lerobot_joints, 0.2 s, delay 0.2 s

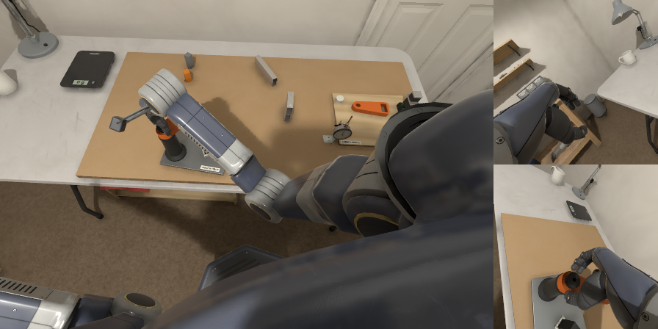R joints -23 32 -4 84 -7 -80 13, 554 4 166, 0 -1 -100, 97 22 0, 42, tips 15 18 124, 24 75 125, 7 76 125, -10 39 63, -21 38 57. L joints -2 11 46 111 5 -53 -13, 471 486 231, 42 29 -86, -71 -50 -51, 40, tips 15 -19 125, 24 -74 125, 6 -74 126, -10 -40 66, -21 -39 59. Torso joints 620. Base. Head -27 63. Camera 89 -28 708, 40 -21 -89, -46 -89 0
{"right_j1.pos": -22.8, "right_j2.pos": 32.4, "right_j3.pos": -4.0, "right_j4.pos": 84.0, "right_j5.pos": -6.6, "right_j6.pos": -80.3, "right_j7.pos": 12.8, "right_grip.pos": 44, "right_thumb_x.pos": 14.6, "right_thumb_y.pos": 17.9, "right_thumb_z.pos": 124.0, "right_index_x.pos": 23.6, "right_index_y.pos": 75.2, "right_index_z.pos": 125.0, "right_middle_x.pos": 6.6, "right_middle_y.pos": 75.5, "right_middle_z.pos": 124.6, "right_ring_x.pos": -9.6, "right_ring_y.pos": 39.4, "right_ring_z.pos": 63.4, "right_little_x.pos": -20.8, "right_little_y.pos": 38.3, "right_little_z.pos": 56.6, "left_j1.pos": -2.5, "left_j2.pos": 11.3, "left_j3.pos": 45.7, "left_j4.pos": 111.4, "left_j5.pos": 4.9, "left_j6.pos": -52.8, "left_j7.pos": -13.2, "left_grip.pos": 42, "left_thumb_x.pos": 15.2, "left_thumb_y.pos": -18.9, "left_thumb_z.pos": 124.8, "left_index_x.pos": 23.7, "left_index_y.pos": -73.9, "left_index_z.pos": 125.0, "left_middle_x.pos": 6.3, "left_middle_y.pos": -74.2, "left_middle_z.pos": 125.8, "left_ring_x.pos": -9.9, "left_ring_y.pos": -40.2, "left_ring_z.pos": 66.1, "left_little_x.pos": -21.1, "left_little_y.pos": -39.4, "left_little_z.pos": 59.5, "t1.pos": 619.9, "forward.pos": 0.0, "left.pos": 0.0, "turn_left.pos": 0.0, "pan.pos": -27.2, "tilt.pos": 63.0}

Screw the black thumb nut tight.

{"right_j1.pos": -10.7, "right_j2.pos": 39.6, "right_j3.pos": -4.8, "right_j4.pos": 72.6, "right_j5.pos": 29.7, "right_j6.pos": -85.4, "right_j7.pos": -43.6, "right_grip.pos": 45, "right_thumb_x.pos": 14.6, "right_thumb_y.pos": 17.7, "right_thumb_z.pos": 124.0, "right_index_x.pos": 23.6, "right_index_y.pos": 75.4, "right_index_z.pos": 124.9, "right_middle_x.pos": 6.6, "right_middle_y.pos": 75.6, "right_middle_z.pos": 124.6, "right_ring_x.pos": -9.7, "right_ring_y.pos": 40.5, "right_ring_z.pos": 66.6, "right_little_x.pos": -20.7, "right_little_y.pos": 38.9, "right_little_z.pos": 59.6, "left_j1.pos": -2.5, "left_j2.pos": 11.2, "left_j3.pos": 45.7, "left_j4.pos": 111.4, "left_j5.pos": 4.9, "left_j6.pos": -52.7, "left_j7.pos": -13.2, "left_grip.pos": 42, "left_thumb_x.pos": 15.3, "left_thumb_y.pos": -19.6, "left_thumb_z.pos": 124.8, "left_index_x.pos": 23.7, "left_index_y.pos": -73.9, "left_index_z.pos": 124.9, "left_middle_x.pos": 6.3, "left_middle_y.pos": -74.3, "left_middle_z.pos": 125.8, "left_ring_x.pos": -10.0, "left_ring_y.pos": -40.4, "left_ring_z.pos": 65.7, "left_little_x.pos": -21.6, "left_little_y.pos": -39.3, "left_little_z.pos": 58.9, "t1.pos": 619.9, "forward.pos": 0.1, "left.pos": 0.0, "turn_left.pos": 0.0, "pan.pos": -27.2, "tilt.pos": 63.0}
